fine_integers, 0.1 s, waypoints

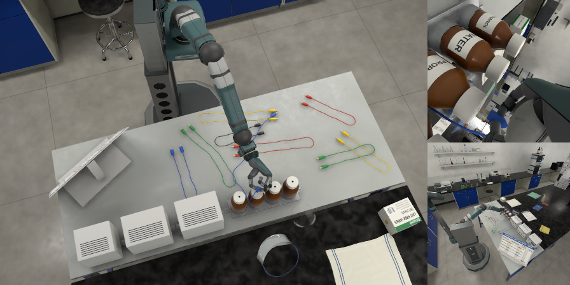R 311 -795 190, -31 -90 -29, 95 -30 -7, 2, tips 20 34 106, 18 57 108, 7 45 62. Base. Camera 134 -1345 1943, 1 41 -91, 100 -8 -3
31073,-79510,19011,16666,12820,-12998,201,1956,3434,10580,1845,5721,10761,661,4550,6181,0,0,0

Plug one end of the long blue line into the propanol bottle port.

31061,-79515,19512,16743,12832,-12972,31,1973,4336,10191,2002,4758,10272,659,4550,6160,0,0,1
